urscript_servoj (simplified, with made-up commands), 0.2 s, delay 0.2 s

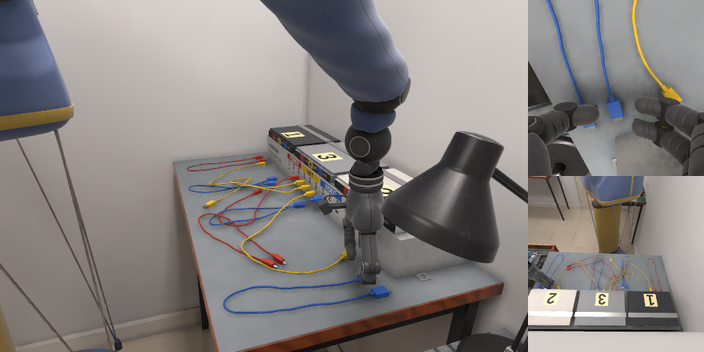R joints 79 95 -108 105 -57 -8 57, 450 -754 34, 7 -2 -100, 75 66 4, 39, tips 0 -31 158, 15 30 160, -15 30 160. Torso joints 858. Camera -111 -1038 464, 66 66 -36, 70 -71 -1
servoj([1.3782, 1.6563, -1.8930, 1.8403, -1.0011, -0.1481, 0.9965])
rq_move(189)
set_thumb([0.000, -0.031, 0.158])
set_index([0.015, 0.030, 0.160])
set_middle([-0.015, 0.030, 0.160])
set_torso([0.858])

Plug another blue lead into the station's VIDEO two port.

servoj([1.3690, 1.6545, -1.9005, 1.8348, -0.9805, -0.1547, 1.0019])
rq_move(188)
set_thumb([0.000, -0.032, 0.159])
set_index([0.015, 0.031, 0.160])
set_middle([-0.015, 0.031, 0.160])
